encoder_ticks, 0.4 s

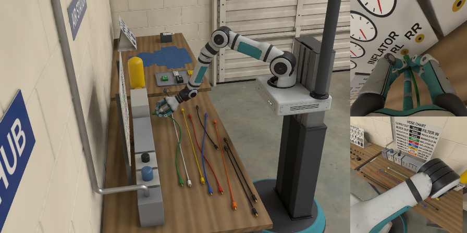R joints 33 64 92 -50 -45 -149, 726 -275 64, 88 8 -47, -47 15 -87, 6, tips 0 -9 140, 11 -4 142, 9 7 142, -9 7 142, -10 -4 142. Torso joints 774. Base. Camera 804 1659 1118, -9 -87 -49, -99 13 -5
2429,2782,3097,1473,1531,351,6,0,-9,140,11,-4,142,9,7,142,-9,7,142,-10,-4,142,774,0,0,2048

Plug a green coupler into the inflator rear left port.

2424,2789,3081,1473,1539,358,14,0,6,128,-18,6,116,-12,-16,116,12,-16,116,18,7,116,774,0,0,2048
